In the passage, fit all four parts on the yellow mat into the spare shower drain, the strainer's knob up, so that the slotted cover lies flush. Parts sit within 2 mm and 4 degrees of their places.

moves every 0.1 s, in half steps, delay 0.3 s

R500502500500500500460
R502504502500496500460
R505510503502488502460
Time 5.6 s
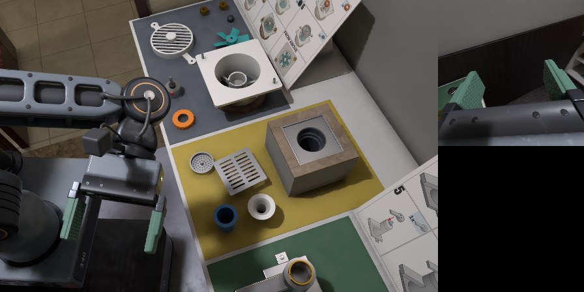C560 R461617282486516402402485512094e388583314

R509516507505478503460
R514522508505470505460
R516526509505466507460
R518526511505464507460
R518528513505464507460
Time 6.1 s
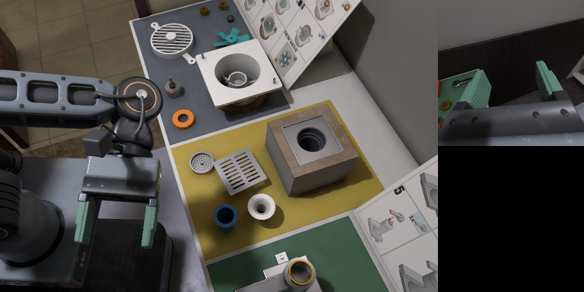C560 R462619283497518402401483500067e386583313

R518528513505466507464
R516530513507466507500
R516530513508464509500
R517530515506464509500
R519532515506464509500
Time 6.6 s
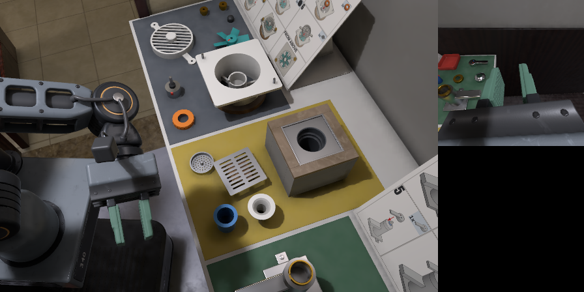C560 R467627286530524408409477464018e376583311

R519534517506464509500
R517534517506466509500
R517534519506466511500
R519536519506466511500
R519538519506466511500
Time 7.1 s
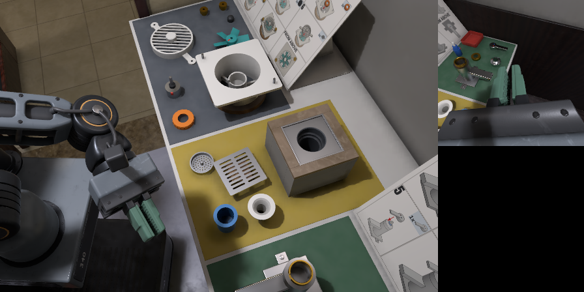C560 R472636291556533424429473436008e369584309

R520538521506466513500
R518538521506466513500
R518540521506466513500
R518542521506466513500
R518542523507466515500
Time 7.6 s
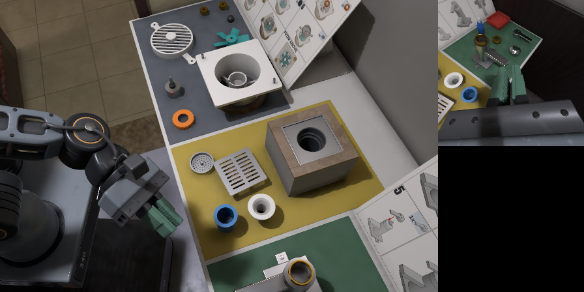C560 R477644296571543444453470417008e367584310

R516544524509466515500
R516544524509468515500
R516544524509468517500
R518544523511468516500
R516542524513468514500
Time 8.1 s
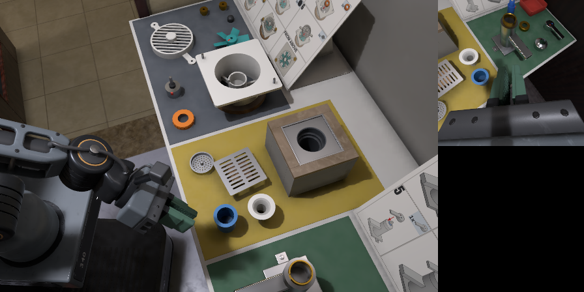C560 R481656302578556472485472405008e369584312

R514542524513470514500
R514544524513470514500
R516544524513468514500
R514540522515470514500
R512538520515472514500
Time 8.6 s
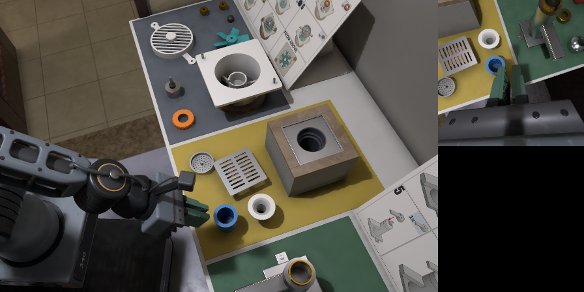C560 R486667309573568501517483403008e379583313

R509532519514476510500
R508524513509482507500
R505514507505490503500
hold
hold
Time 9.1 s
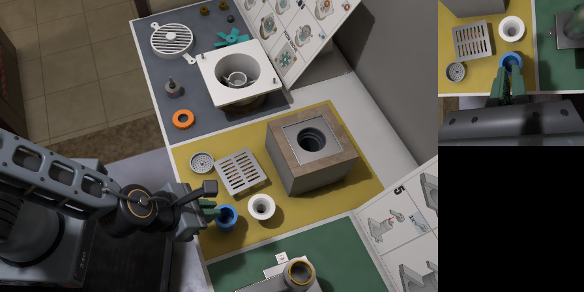C560 R489677315561574527543498410008e394584311

R500504500
R511510506
R524516512
R535524514
R535530516
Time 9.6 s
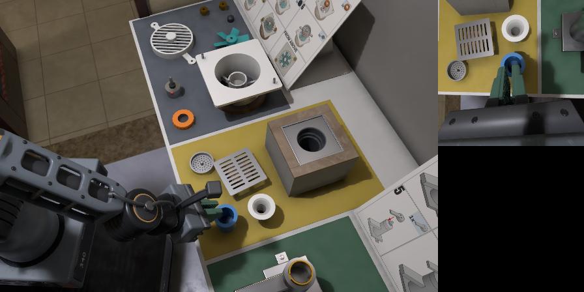C560 R490678316560574530545499411008e398584310

R524530512
R511528506
R504526501
R502524500500502500512
R500516500
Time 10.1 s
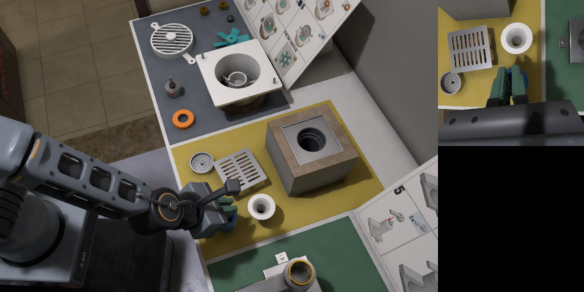C560 R497685319560574530545500411008e408587310

hold
hold
hold
hold
hold
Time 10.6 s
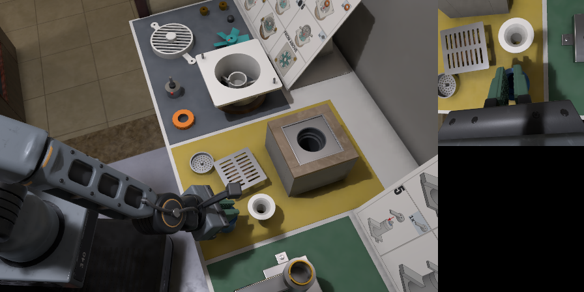C560 R497688319560574529544500410016e410588310

hold
R500484500
R502464502
R510444509500498500500
R519432515502496500500
R528420524502494500500
R534412531500494500500
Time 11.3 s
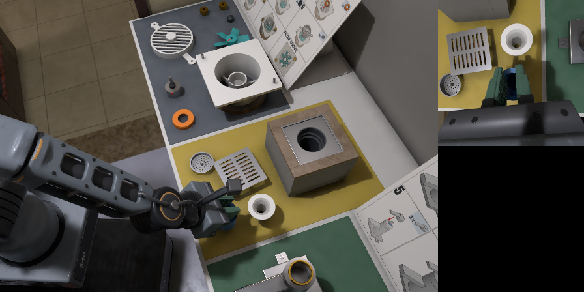C560 R498681320560574530545499411017e406586310

R543414539500492500500
R554426546500492500500
R566448556500490500500
R574466563500490500500
R578486566502490500500
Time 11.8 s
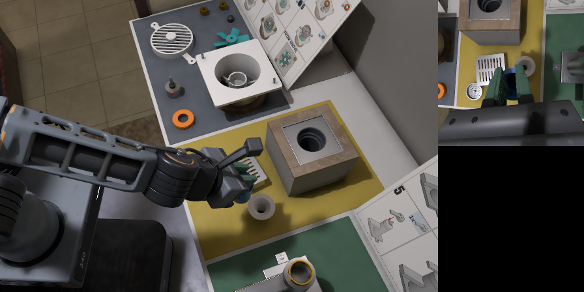C560 R509659329558574534551500414017e403586312

R580498567502490500500
R583504569500490500500
R581504569500490500500
R576506564502490498500
R569510557502492498500
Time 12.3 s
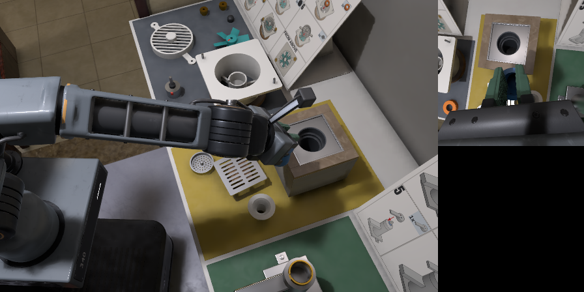C560 R528654345554575538558500418017e417591316

R545518539502494500500
R521526519
R507518505
hold
R500504500
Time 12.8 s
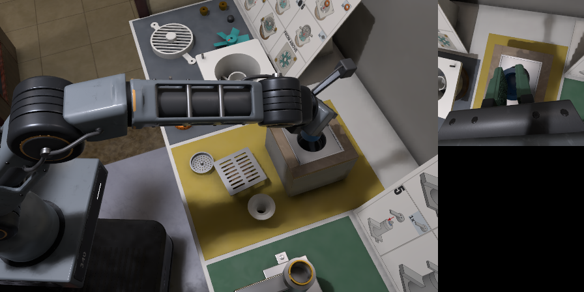C560 R544657359551575542564500423017e436605322

hold
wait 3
R500504500
hold
hold
hold
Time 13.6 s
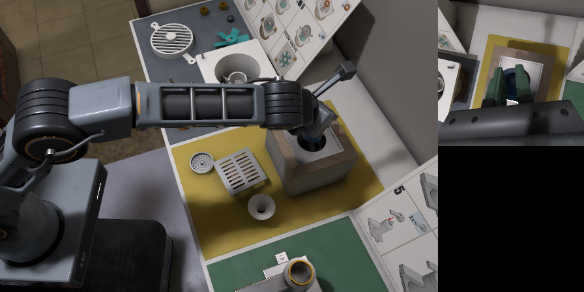C560 R545659360551575543564500423017e437606323

R502516498
R501532496
R502542498
R500542500
R500536500
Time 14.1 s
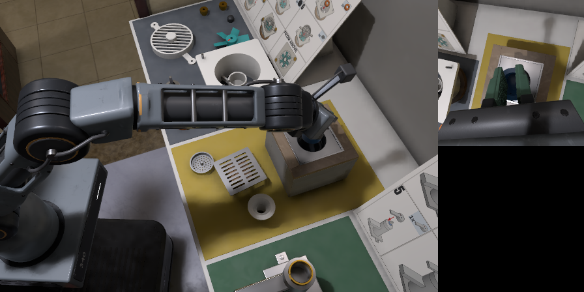C560 R545662359551575543564501423017e437607323

R500528500
R500524500
R500526500
R500534500
R500540500
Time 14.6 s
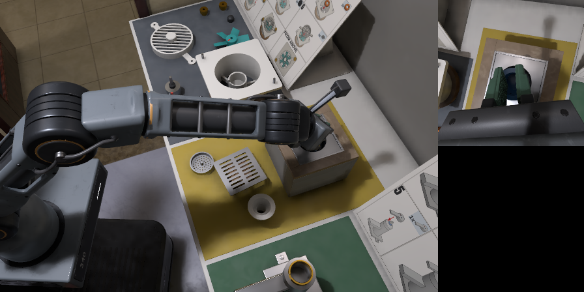C560 R545671359551575543564500423017e439609323

R500538500
R500532500
R500524500
R500520500
hold
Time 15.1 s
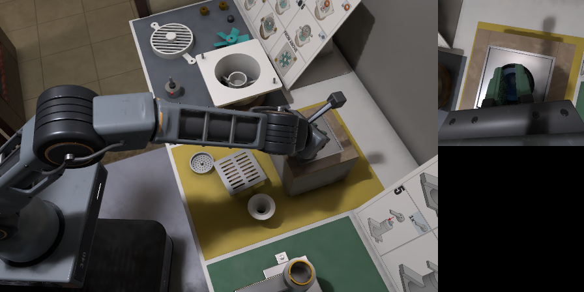C560 R545680359551575543564500423017e441611323

R500504498
R498504498500500500493
hold
R498504500500500500493
hold
hold
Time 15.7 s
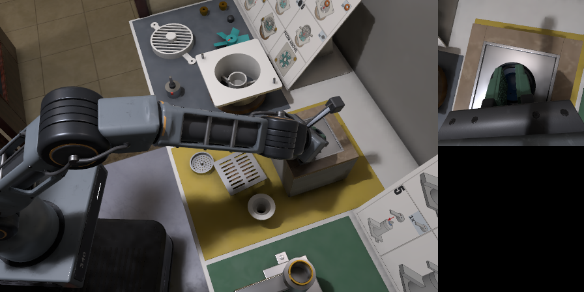C560 R545682359551574543564500423015e442612323

hold
R500484500
R500466500
R498450498
R495446493500500498503
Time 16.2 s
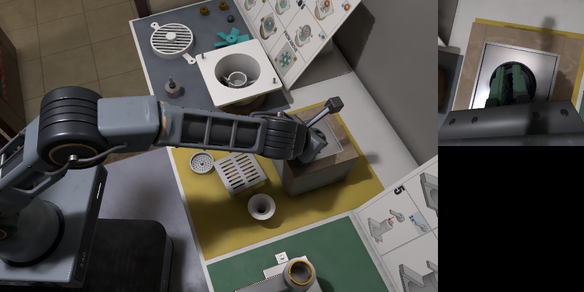C560 R545682359551574543564500423010e442612323

R477458473501504496503
R455480453503508495503
R441496437507510493503
R435506430507510493503
R431514427505510493495
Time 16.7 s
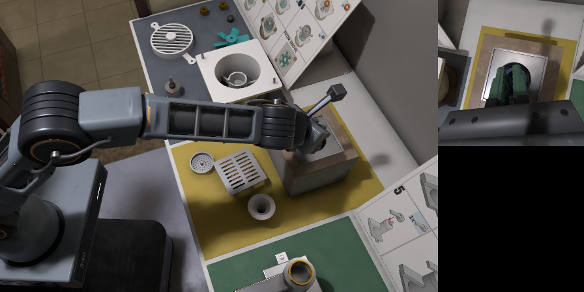C560 R541670355554573542562500422010e434603320

R431518427503510495500
R431522427500510500500
R433524428498510502500
R438528433497508505500
R443528441497506507500
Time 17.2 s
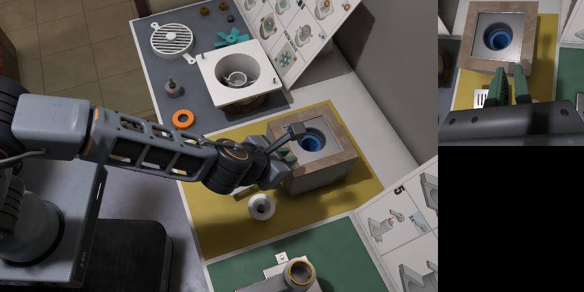C560 R523672336562567540554500416013e419592313

R458522456497506505500
R473516472497504505500
R487510486
hold
R500502500500500500500
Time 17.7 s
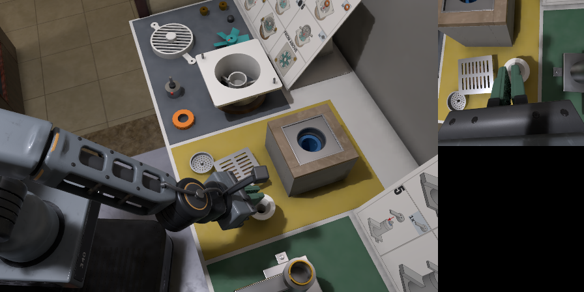C560 R509677321563570534548500412006e411589310

hold
hold
R513512506
R527522514
R536532520
R538536520
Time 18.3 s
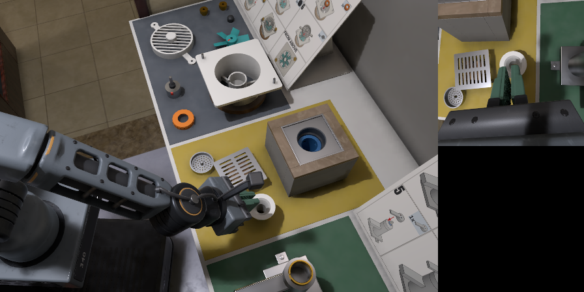C560 R508678320562571534548500412006e411588310

R527536516
R514532508
R505528503
R502526500500500500511
R500516500
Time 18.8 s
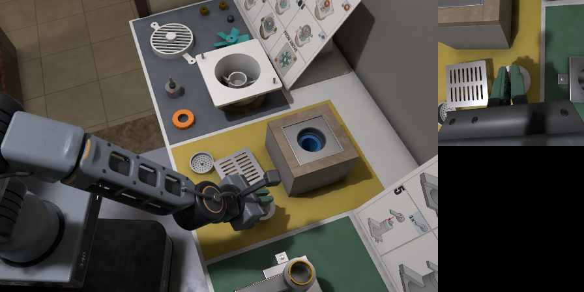C560 R516686324562571534548500412006e423594311

hold
hold
hold
hold
hold
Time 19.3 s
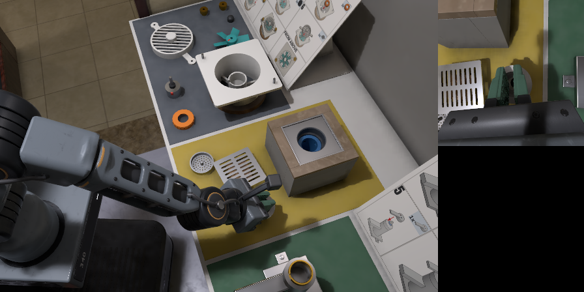C560 R517690325562571534548500412012e425595311

hold
R500484500
R500464500
R503444504
R508430509500498500500
R513414516500494500500
R516404520500494500500
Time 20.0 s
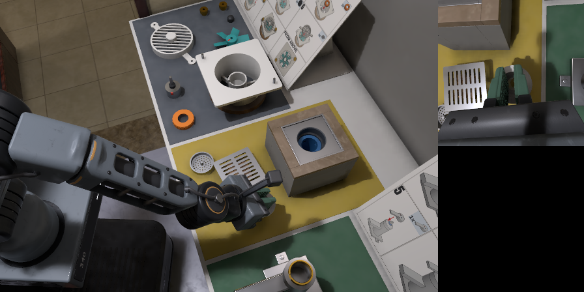C560 R517683325562571534548500412013e421593311

R525406530500494500500
R536420543502492500500
R549446561502490500500
R561474573500490500500
R566496580500488500500
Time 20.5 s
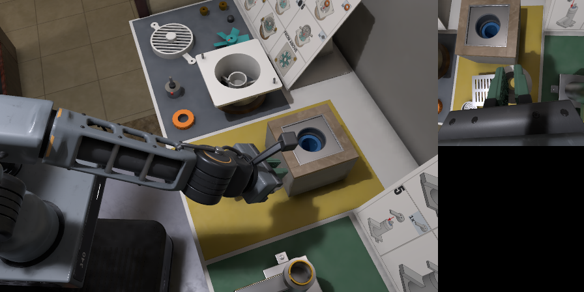C560 R523659332560571538553500415013e415590313

R566508580500488500500
R561514575502490498500
R556516568502492498500
R538522544
R518528521500496500500
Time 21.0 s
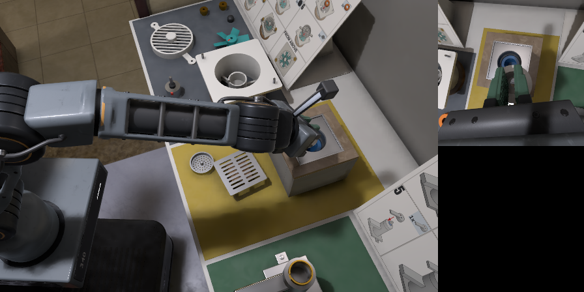C560 R540657353555571543562500421013e430600319

R505520505
hold
hold
hold
R500516500
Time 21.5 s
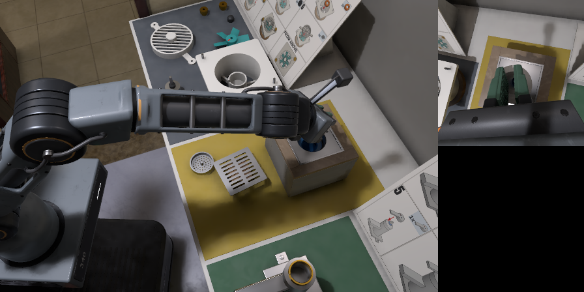C560 R545661359554571545564500423013e436606322

R500530500
R500542500
R500546500
R500546500
R500544500
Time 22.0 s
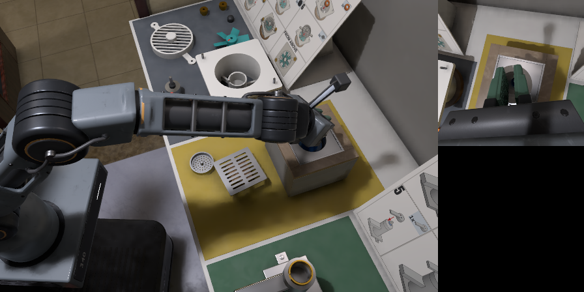C560 R545667359554571545564500423013e437607322

R500536500
R500524500
R500518500
R500518500
R500520500
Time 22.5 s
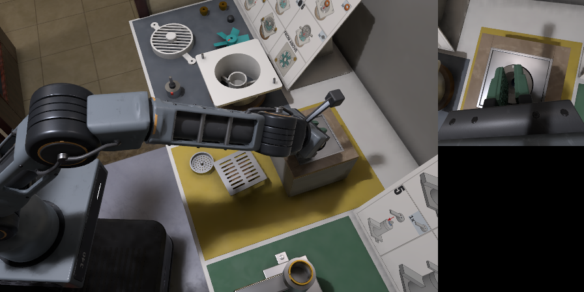C560 R545676359554571545564500423013e440609323

R500518500
R500518500
R500516500
hold
hold
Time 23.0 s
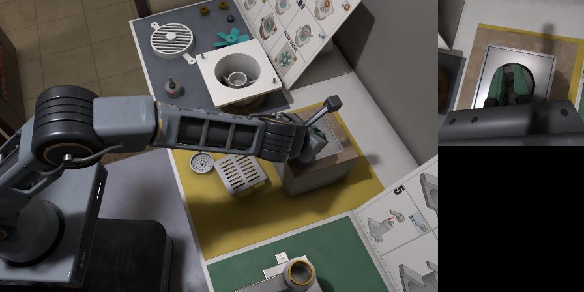C560 R545681359554571545564500423012e441611323

R500506500500500500495
hold
hold
R500506500500500500504
hold
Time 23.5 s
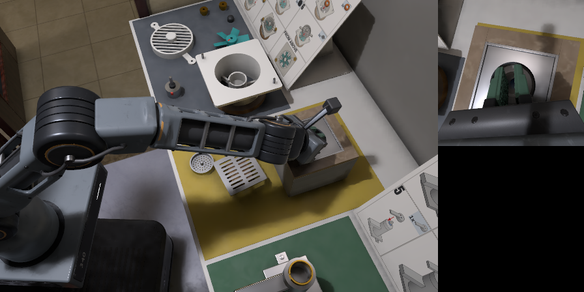C560 R545681359554571545564500423014e441611323

hold
hold
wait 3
R500484500
R498464500500500500506
R494446499
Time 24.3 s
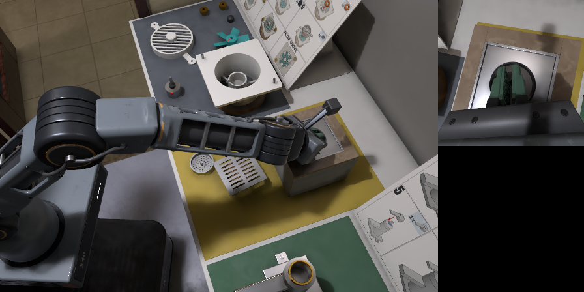C560 R545682359554571545564500423008e441611323

R483442497
R452462494502498500500
R419486489502494498500
R400502486502492498500
R394510488504492497500
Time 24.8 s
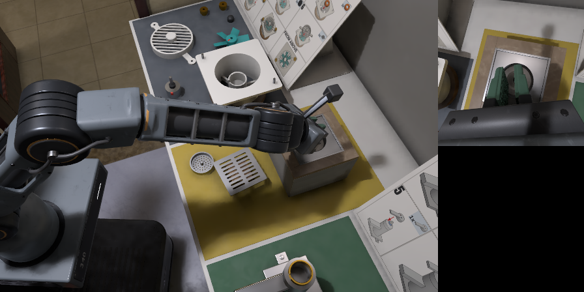C560 R542670359555570545564500423014e437607322

R392516488504492497500
R392520486502492498500
R392528486502492498500
R394536488502492498500
R398544487502490500500
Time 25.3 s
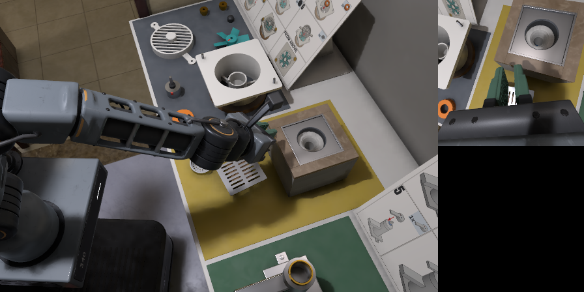C560 R512671355553567551569500428014e415590318

R401550488502490500500
R409554489502490500500
R417552490502490500500
R440542492500492500500
R461528495500496500500
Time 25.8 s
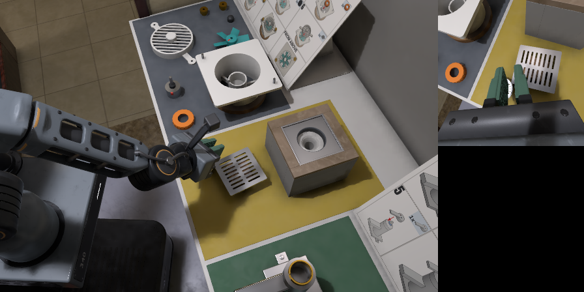C560 R487681352551565557574500433014e405586316

R479516497500498500500
hold
hold
hold
R510512512
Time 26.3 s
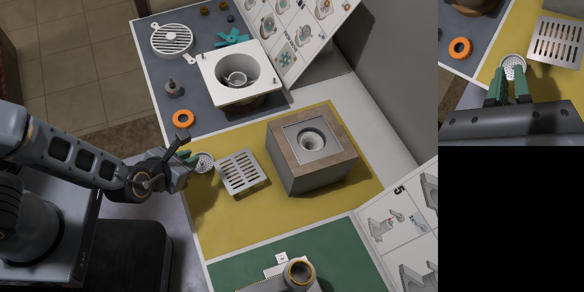C560 R475688350549564559577500437014e403586315

R518522525
R526532532
R526536532
R520536523
R510532512
R503528504
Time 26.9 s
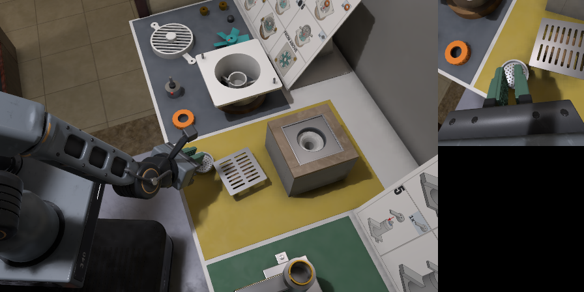C560 R479693356548565559577500437014e412589318

R500524502
R500516500
hold
hold
R500502500500500500486
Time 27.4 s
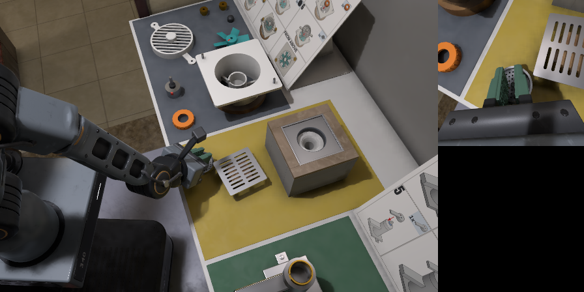C560 R481700358548565559577500437014e419593320

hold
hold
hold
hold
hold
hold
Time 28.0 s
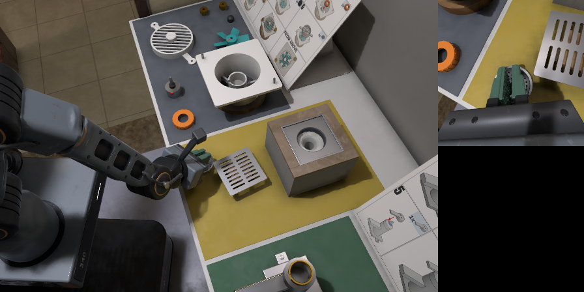C560 R481701358549564559577500437007e419593320

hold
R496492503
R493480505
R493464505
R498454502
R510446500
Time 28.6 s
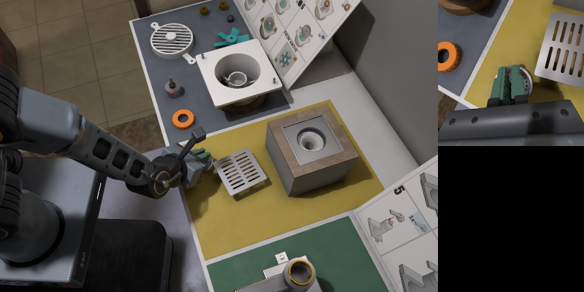C560 R481699359548564559577500437006e418592320

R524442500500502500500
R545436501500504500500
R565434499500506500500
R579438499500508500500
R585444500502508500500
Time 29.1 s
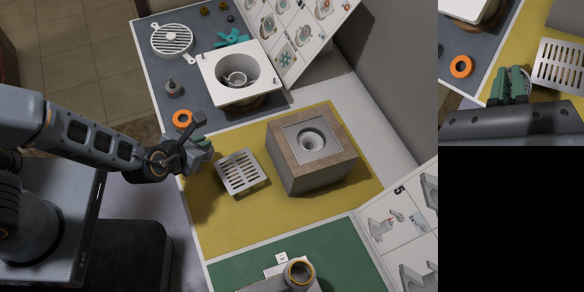C560 R485683359549565559577500436007e406587318

R591458499502508500500
R599472497500508500500
R603484499500510500500
R603492499500510498500
R603496499502510498500
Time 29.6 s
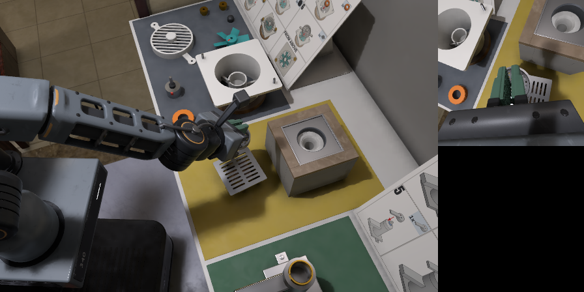C560 R509670359553565555572500431006e414590318

R601498499502510500500
R595500500500510500500
R585502500500508498500
R557514500502506498500
R526524500
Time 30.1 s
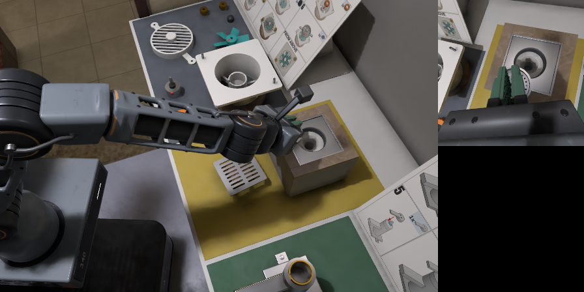C560 R534668359557565551566500425006e428598320

R508518501
hold
hold
hold
R500510500
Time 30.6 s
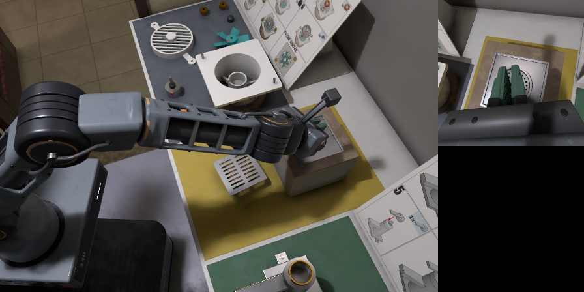C560 R545672359559564549564500423006e438607322

R500518500
R500522500
R500520500
R500518500
R500518500
R500518500
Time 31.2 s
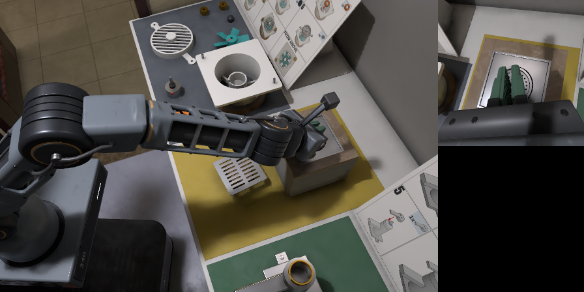C560 R545675359559564549564500423006e439608322

R500516500498500500514
R500512500498500500509
hold
hold
hold
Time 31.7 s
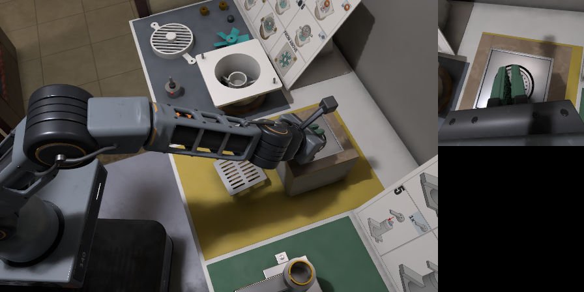C560 R545677359559564549564500423007e440609322

hold
hold
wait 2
R500484500
R498466498502500502521
R489454496507502505500
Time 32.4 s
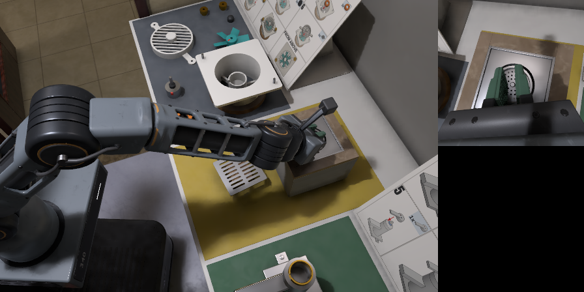C560 R545679359559564549564500423015e440609322

R479456493512506508500
R466472492518508513500
R456490489525510516500
R451500486527512518500
R449502486530514519500
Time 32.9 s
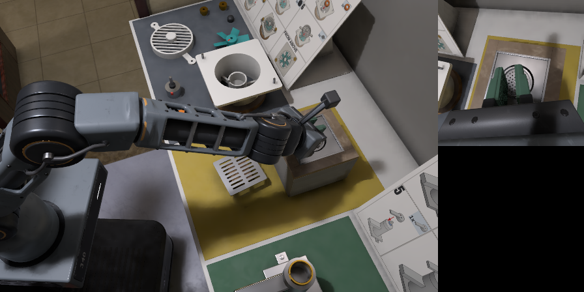C560 R543670358558564550562505422015e436605321

R451502486529514517500
R453504486529514517500
R451502486529514517500
R451502486529516515500
R453502486529516513500
